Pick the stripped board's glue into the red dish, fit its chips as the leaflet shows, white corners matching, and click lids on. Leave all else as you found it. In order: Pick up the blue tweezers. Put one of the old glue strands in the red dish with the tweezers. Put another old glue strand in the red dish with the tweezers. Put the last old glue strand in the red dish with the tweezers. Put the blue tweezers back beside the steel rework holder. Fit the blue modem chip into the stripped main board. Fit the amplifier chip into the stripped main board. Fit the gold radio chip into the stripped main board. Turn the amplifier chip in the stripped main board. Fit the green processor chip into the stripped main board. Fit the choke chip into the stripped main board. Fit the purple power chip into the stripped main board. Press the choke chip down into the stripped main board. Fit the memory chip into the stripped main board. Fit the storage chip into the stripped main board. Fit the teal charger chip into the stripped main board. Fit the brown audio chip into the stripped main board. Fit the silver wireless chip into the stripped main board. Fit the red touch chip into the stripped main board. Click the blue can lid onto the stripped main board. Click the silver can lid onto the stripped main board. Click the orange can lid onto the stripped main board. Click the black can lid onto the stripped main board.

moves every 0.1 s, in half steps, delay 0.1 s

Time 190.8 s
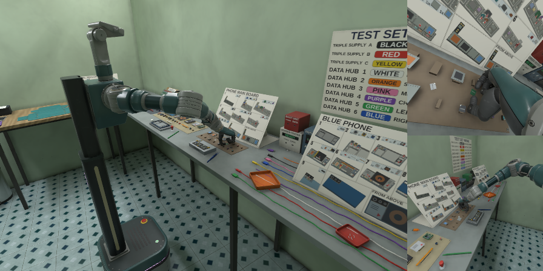C523 R527639541505600505592494538009t517530606i518564608m506543574r490540566l479539560e480554457

hold
hold
Rt500502501i500497500
Rt501504501i501495500
hold
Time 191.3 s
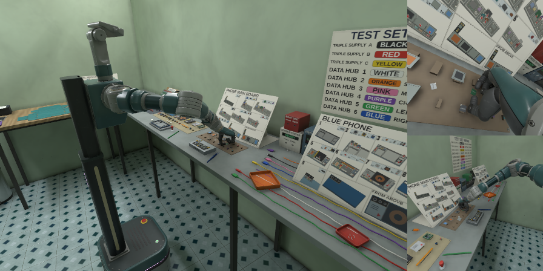C523 R527639541504600505592494538008t517531606i518563608m506543574r490540566l479539560e480554457

Ri501495500
Rt500502501i500495500
Rt500498500i500499499r500500499
Rt500500499i500497498m500500498r500500498l500500498
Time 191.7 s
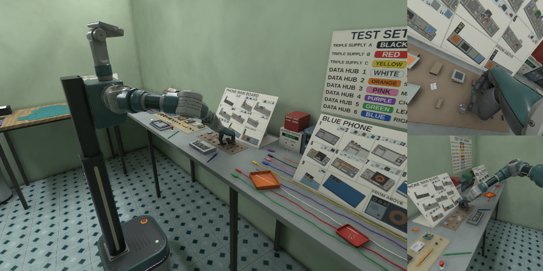C523 R527639541504600505592494538003t517533606i518559608m506543574r490540566l479539560e480554457

Rm500500497r500500497l500500497
Rt500502500m500500497r500500497
Rm500500497r500500497l500500497
hold
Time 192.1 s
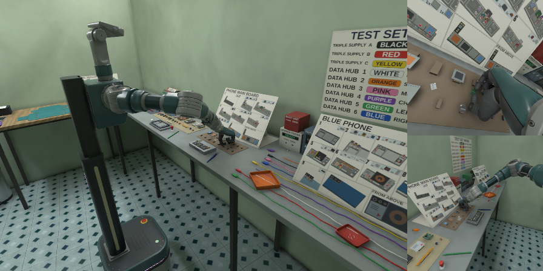C523 R527639541504600505592494538003t517533606i518559608m506543571r490540562l479539556e480555457

Ri501496499m500500497r500500497l500501498
hold
Rm500500497r500501498l500501499
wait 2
R497496499i500497499m500501500r500501499
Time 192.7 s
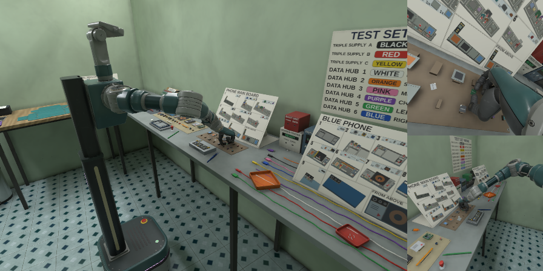C523 R527639541505600505592494538003t518533606i519559608m506543567r490541560l478540554e480554457

R496488500t500501500r500501500
R496480500i500498499m500500501
R496476500t500500499m500500502r500500502l501500501
R497482499
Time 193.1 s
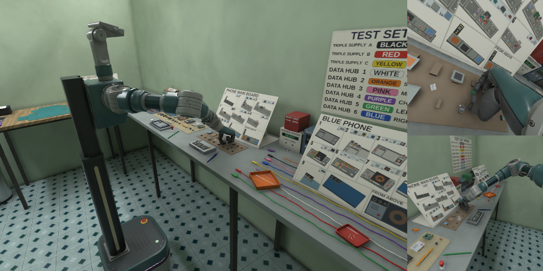C523 R527637541504600505592494538003t518533606i518559608m506544567r490541560l478540554e480553456

Rm500500502l500499502
Ri500499499r500500501
hold
Rm500500501r500500501
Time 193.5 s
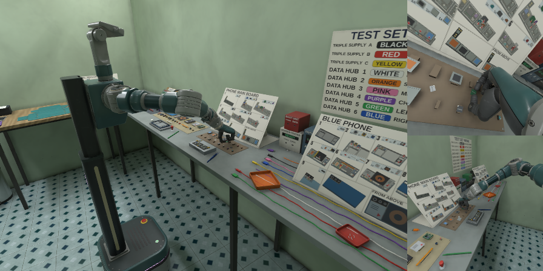C523 R527635541504600505592494538004t518533606i518559608m506543569r490541561l478539556e480553456

R496492500t500501500
R496482500m500500501
R491476501500514500500
R480478498500538500500e506492513
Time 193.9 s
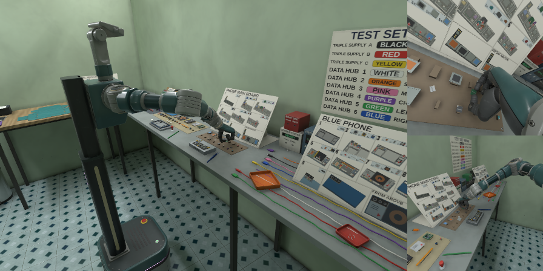C523 R527634541504600505592494538003t518533606i518559608m506543570r490541562l478539556e480553456

R470486497500556500500e513496532
R467492497500562500500
R466496498497564499500
R465498496497564499500
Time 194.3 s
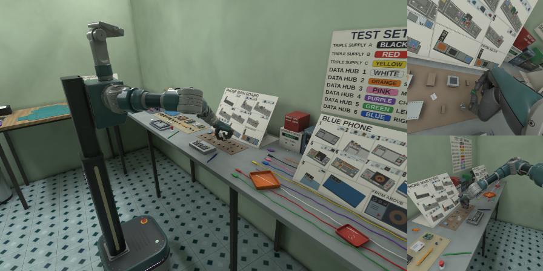C523 R521631540506600504600494501003t518533606i518559608m506543570r490541562l478539556e482552462

R465500496498564501500
R465500496498566501500
R465500496498566501500
R463500497498564501500
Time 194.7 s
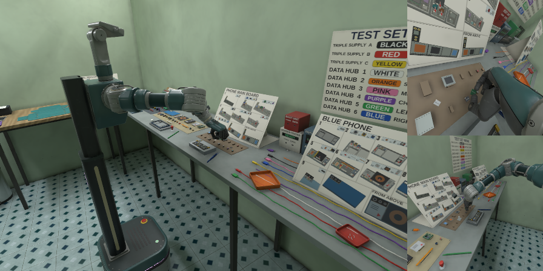C523 R515631539506600501590495457003t518533606i518559608m506543570r490541562l478539556e485554473

R465500496500564500500
R466500498499564498500
R466500498498564501500e506502551
R466500498498564501500e506478551
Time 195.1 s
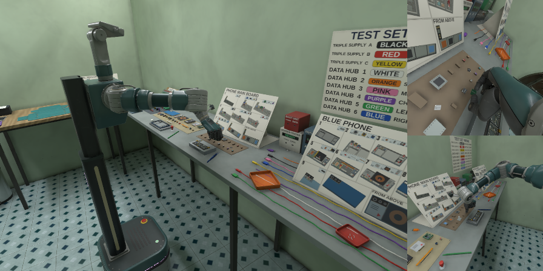C523 R508631538507600499563495422003t518533606i518559608m506543570r490541562l478539556e487557482

R466498498498566501500
R466498498500566500500m500500501r500500501l501500501
R467498497501564502500
R468498494500562500500
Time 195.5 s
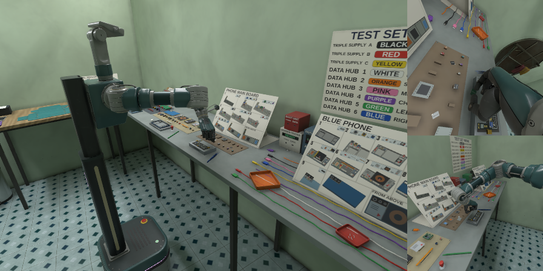C523 R501631538505600497522496403003t518533606i518559608m506543570r490541563l479539557e487556489

R467498497498564501500
R466500498500564500500
R467500500501564502500
R467500497501564502500
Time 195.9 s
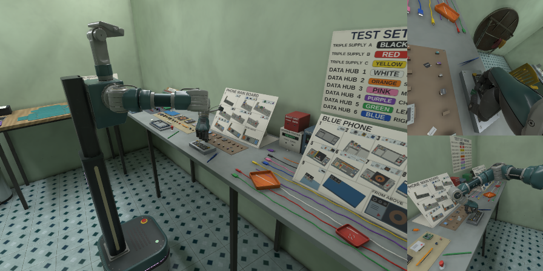C523 R495631537503600495478496403003t518533606i518559608m506543571r490541563l479539557e487560489

R469498496500564500500e503448505
R467498497500562500500e502444496
R470496497502564499500e501470483
R466502495501562502500e498510463
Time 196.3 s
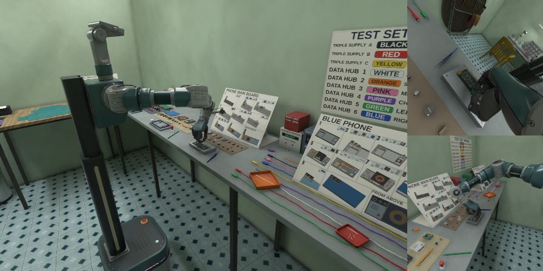C523 R489631537500600495438496422003t518533606i518559608m506543571r490541563l479539557e487554487

R475502494500548500500
R482508497500524500500
R491510501
hold
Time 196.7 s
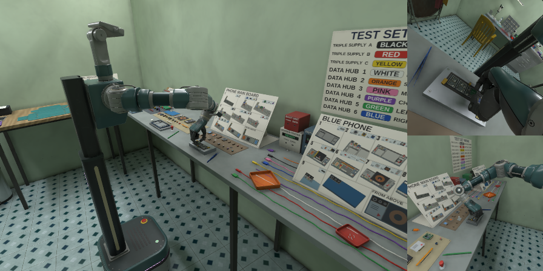C523 R485632536499600496419497442003t518533606i518559608m506543571r490541563l479539557e487555483

hold
hold
R497502499
R497504499501500502500
hold
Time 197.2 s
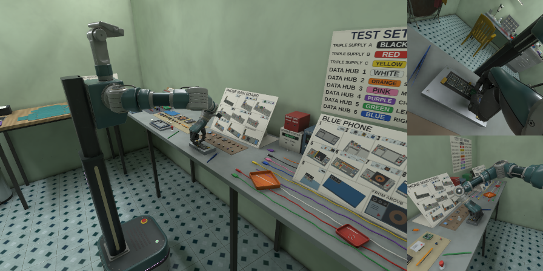C523 R485633536499600496419497441003t518533606i518559608m506543571r490541563l479539557e487556483

R497500499i500499500
hold
Rt500499500i500501500
Rt500498500
